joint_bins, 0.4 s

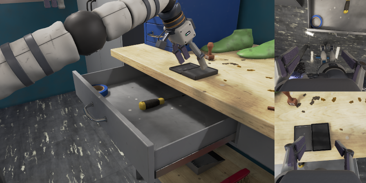R joints 135 15 72 34 -82 -72 28, 695 -229 931, 49 -7 -87, -15 -99 -1, 90. L joints 169 22 76 68 -45 -115 51, 383 135 1110, 0 0 -100, 0 -100 0, 120. Torso joints 360. Camera 154 -715 1152, 50 76 -41, 83 -56 -5

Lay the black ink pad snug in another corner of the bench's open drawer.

124 132 125 136 127 135 133 191 128 128 128 128 128 128 128 255 128
